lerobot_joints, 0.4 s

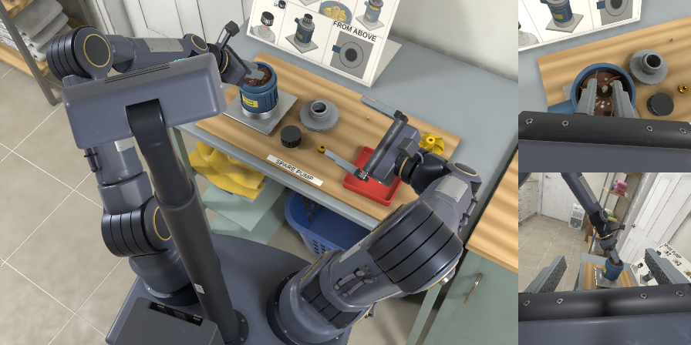R joints 19 -9 -7 132 69 79 25, 331 -140 362, 37 92 -7, 85 -31 42, 110. L joints 15 34 12 99 28 16 104, 599 168 154, 56 -44 -70, -62 -79 0, 21. Torso joints 567. Camera -342 -284 1244, 50 26 -83, 35 -93 -8
{"right_j1.pos": 19.4, "right_j2.pos": -8.9, "right_j3.pos": -6.9, "right_j4.pos": 132.1, "right_j5.pos": 68.8, "right_j6.pos": 79.2, "right_j7.pos": 25.4, "right_grip.pos": 100, "left_j1.pos": 14.9, "left_j2.pos": 33.6, "left_j3.pos": 12.1, "left_j4.pos": 99.5, "left_j5.pos": 27.9, "left_j6.pos": 15.8, "left_j7.pos": 103.8, "left_grip.pos": 19, "t1.pos": 566.6}

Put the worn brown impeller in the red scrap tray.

{"right_j1.pos": 19.4, "right_j2.pos": -8.9, "right_j3.pos": -7.0, "right_j4.pos": 132.1, "right_j5.pos": 68.8, "right_j6.pos": 79.2, "right_j7.pos": 25.4, "right_grip.pos": 100, "left_j1.pos": 12.8, "left_j2.pos": 31.4, "left_j3.pos": 10.4, "left_j4.pos": 98.9, "left_j5.pos": 26.0, "left_j6.pos": 18.2, "left_j7.pos": 107.4, "left_grip.pos": 0, "t1.pos": 566.7}
